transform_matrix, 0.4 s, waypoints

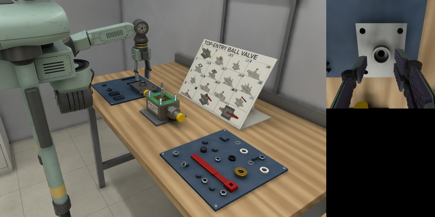R 634 294 76, 0 0 -100, 100 0 0, 46. Base. Camera 73 -834 534, 46 76 -46, 85 -52 0
matrix: 0.001 1.000 0.000 0.634 1.000 -0.001 0.003 0.294 0.003 0.000 -1.000 0.076; gripper: 0.046
base: 0.000 0.000 0.000

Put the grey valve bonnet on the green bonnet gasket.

matrix: 0.001 1.000 0.002 0.634 1.000 -0.001 0.005 0.294 0.005 0.002 -1.000 0.045
